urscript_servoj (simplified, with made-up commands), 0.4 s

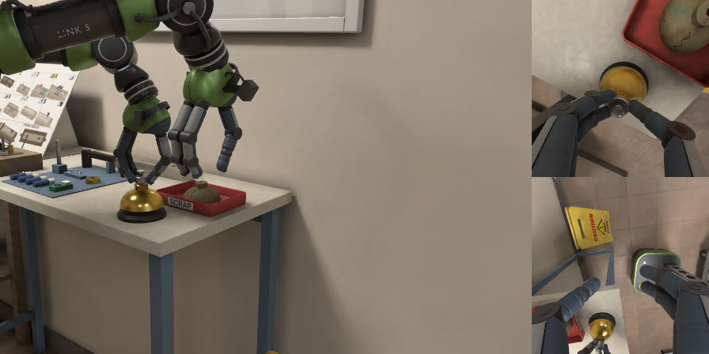R joints 27 -3 110 21 -77 146, 456 -372 1037, -7 0 -100, -99 -14 7, 50, tips 0 -34 145, 12 33 146, -12 33 147. L joints -37 18 72 13 -58 157, 500 -117 962, -6 9 -99, 55 -83 -11, 15, tips 0 17 145, 12 -15 146, -12 -16 146. Torso joints 836. Base. Camera 12 -927 1196, 70 68 -24, 70 -71 4
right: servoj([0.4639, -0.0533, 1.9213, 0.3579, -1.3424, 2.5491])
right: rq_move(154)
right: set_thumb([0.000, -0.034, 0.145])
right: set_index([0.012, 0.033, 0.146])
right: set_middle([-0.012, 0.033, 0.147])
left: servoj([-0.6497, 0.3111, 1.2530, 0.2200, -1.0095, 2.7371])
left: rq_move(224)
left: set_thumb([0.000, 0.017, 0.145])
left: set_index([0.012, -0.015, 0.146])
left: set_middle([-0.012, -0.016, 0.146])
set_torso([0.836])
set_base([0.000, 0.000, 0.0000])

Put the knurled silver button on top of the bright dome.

right: servoj([0.4636, -0.0523, 1.9203, 0.3576, -1.3426, 2.5495])
left: servoj([-0.6097, 0.3589, 1.1761, 0.5055, -1.2123, 2.0771])
left: rq_move(254)
left: set_thumb([0.000, -0.006, 0.134])
left: set_index([0.012, 0.002, 0.140])
left: set_middle([-0.012, 0.006, 0.135])
set_base([0.000, 0.000, 0.0003])
